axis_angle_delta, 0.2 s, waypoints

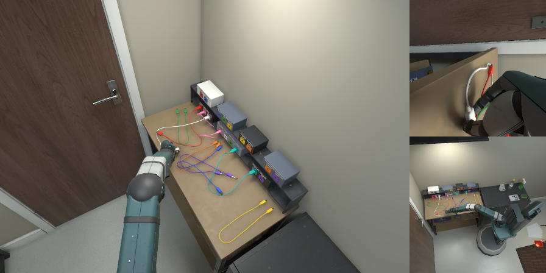R 708 -410 13, 12 -66 -74, 98 19 0, 6, tips 15 30 124, 16 59 125, 6 44 67. Base. Camera 19 -142 977, 54 -35 -76, -52 -86 3

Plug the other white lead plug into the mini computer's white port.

position: 0.6 -0.1 -0.2; rotation: -0.86 -0.06 0.51 12.2; gripper: 0.0; thumb: 0.1 0.5 -0.1; index: 0.1 -0.4 -0.1; middle: 0.0 0.0 0.0
base: 0.0 0.0 0.0
